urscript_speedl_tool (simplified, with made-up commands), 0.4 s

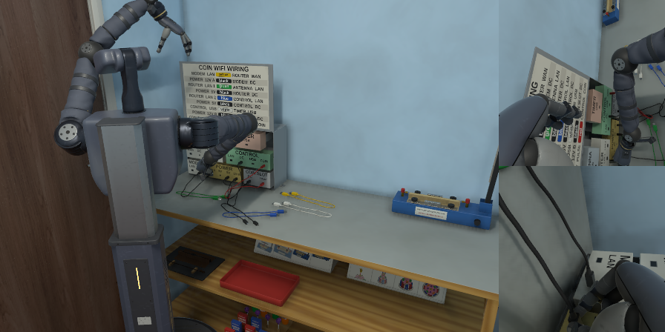R -232 794 2033, 34 72 61, -87 0 49, 0, tips 16 37 123, 16 58 126, 7 45 63, -10 43 56, -22 42 51. L -313 149 1768, -17 97 15, -98 -14 -14, 96, tips 15 12 123, 21 -106 124, 4 -106 125, -13 -107 122, -28 -104 102. Base. Camera 1599, -1 35 94, 100 3 0

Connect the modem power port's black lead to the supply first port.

right: speedl(in_tool([0.000, 0.000, 0.000, 0.00, 0.00, 0.00]), a=5)
right: rq_move(241)
right: set_thumb([-0.002, -0.054, 0.014])
right: set_index([-0.008, 0.058, 0.017])
right: set_middle([0.000, 0.000, 0.000])
right: set_ring([0.000, 0.000, 0.000])
right: set_little([0.000, 0.000, 0.000])
left: speedl(in_tool([0.000, 0.000, 0.000, 0.00, 0.00, 0.00]), a=5)
left: rq_move(0)
left: set_thumb([0.000, 0.000, 0.000])
left: set_index([0.000, 0.000, 0.000])
left: set_middle([0.000, 0.000, 0.000])
left: set_ring([0.000, 0.000, 0.000])
left: set_little([0.000, 0.000, 0.000])
set_base([0.000, 0.000, 0.000])
